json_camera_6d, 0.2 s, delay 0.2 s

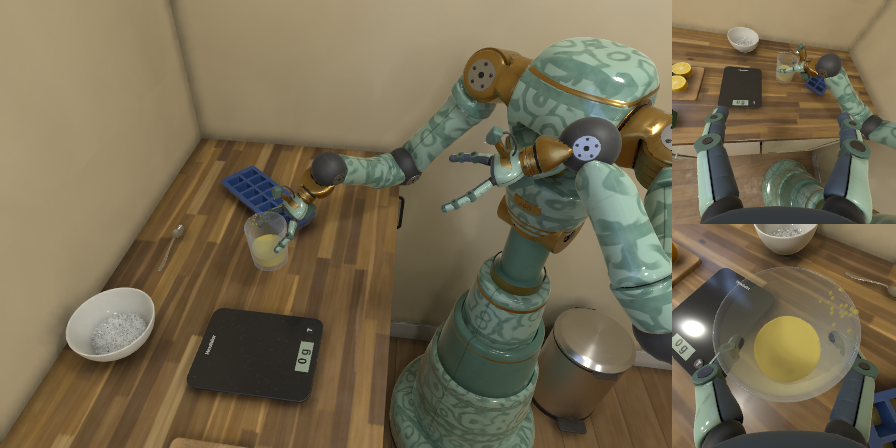R -128 23 891, -67 73 14, -51 -59 63, 69, tips 0 -38 97, 0 41 97. L 162 -59 645, -80 19 57, 25 -75 61, 83, tips 0 50 96, 0 -49 97. Camera 757, 0 -73 -68
{"right": {"position": [-0.128, 0.023, 0.891], "rotation": [-0.544, -0.347, -0.764, -0.508, -0.588, 0.629], "gripper": 0.069, "thumb": [0.000, -0.038, 0.097], "index": [0.000, 0.041, 0.097]}, "left": {"position": [0.162, -0.059, 0.645], "rotation": [-0.549, -0.628, -0.552, 0.252, -0.754, 0.607], "gripper": 0.083, "thumb": [0.000, 0.050, 0.096], "index": [0.000, -0.049, 0.097]}}

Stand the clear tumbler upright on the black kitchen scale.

{"right": {"position": [-0.141, 0.098, 0.825], "rotation": [-0.506, -0.315, -0.803, -0.585, -0.559, 0.588], "gripper": 0.054, "thumb": [0.000, -0.002, 0.090], "index": [0.000, -0.015, 0.074]}, "left": {"position": [0.163, -0.059, 0.644], "rotation": [-0.548, -0.628, -0.552, 0.252, -0.754, 0.607], "gripper": 0.083, "thumb": [0.000, 0.050, 0.096], "index": [0.000, -0.049, 0.097]}}
